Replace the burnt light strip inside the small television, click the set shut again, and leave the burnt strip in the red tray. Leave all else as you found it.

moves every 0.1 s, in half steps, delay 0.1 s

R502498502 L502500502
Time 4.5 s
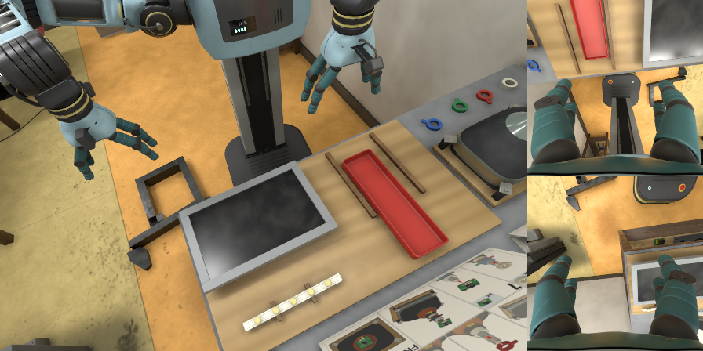C558 R419606330500600501595500530112t519434631i519566631m481566631r481434631e373555392 L531597355500600500405500470112t519566631i519434631m481434631r481566631e583554410

R502492502 L502494502
R502480502e502480498 L502480502e498482500
R501464504e500464498 L502464502e500466500
R501456504e500454498 L501458504e500456498
R501464504e500462498 L501466504e500464498
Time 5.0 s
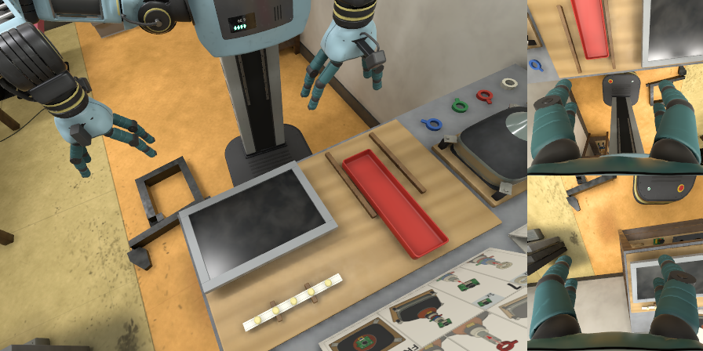C558 R419601330500600501596500530112t519434631i519566631m481566631r481434631e373551392 L531592355500600500405500470112t519566631i519434631m481434631r481566631e583550410

L502480502
hold
hold
hold
hold
B501501503
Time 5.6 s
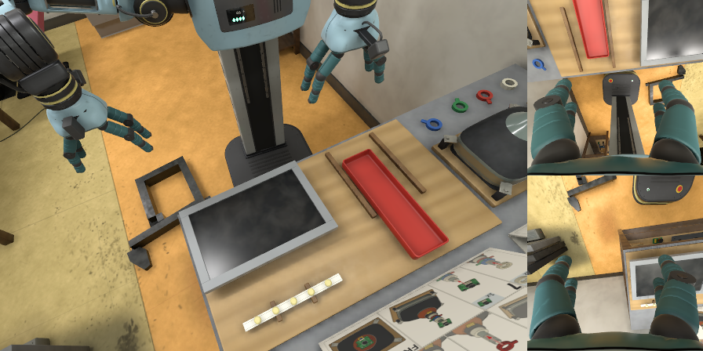C558 R419599330500600501596500530112t519434631i519566631m481566631r481434631e373548392 L531590355500600501405500470112t519566631i519434631m481434631r481566631e583547410

B506503514
B514506531
B521510547
B526513557
B528514562
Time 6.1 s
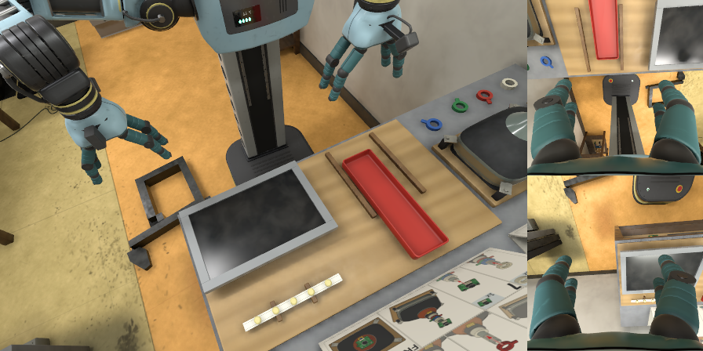C558 R438599319500600501592499540112t519434631i519566631m481566631r481434631e389548371 L546590356500600500409500459112t519566631i519434631m481434631r481566631e595548417

B527514561
B523512554
B517509541
B510505524
hold
